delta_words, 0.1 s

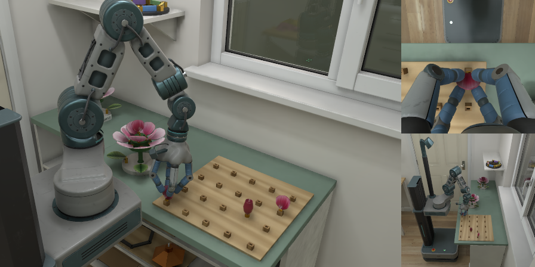R -64 705 976, -11 98 -16, -16 14 98, 24, tips 0 -21 158, 22 0 158, 0 22 157, -22 0 158. Base. Camera 771, 2 47 88, 100 -4 0

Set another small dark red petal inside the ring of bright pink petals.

R right 0 close 8t500505500i494500500m500496500r505500500 B500500500
